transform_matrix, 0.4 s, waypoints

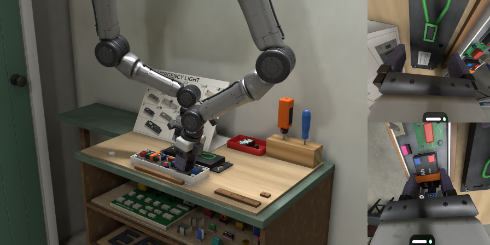R 51 -82 64, 2 24 -97, 100 -8 0, 46. L 190 -8 81, 0 1 -100, -100 9 0, 94. Base. Camera -1215 -943 737, 78 53 -33, 56 -83 -1
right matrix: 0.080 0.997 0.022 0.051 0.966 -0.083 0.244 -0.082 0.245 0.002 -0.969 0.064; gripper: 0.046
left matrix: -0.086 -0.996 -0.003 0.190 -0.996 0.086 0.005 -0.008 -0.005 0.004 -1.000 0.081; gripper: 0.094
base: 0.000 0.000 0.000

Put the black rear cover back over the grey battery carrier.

right matrix: 0.083 0.996 0.013 0.052 0.988 -0.084 0.127 -0.080 0.128 0.002 -0.992 0.060; gripper: 0.036
left matrix: -0.073 -0.997 -0.001 0.190 -0.997 0.073 0.003 -0.015 -0.003 0.001 -1.000 0.075
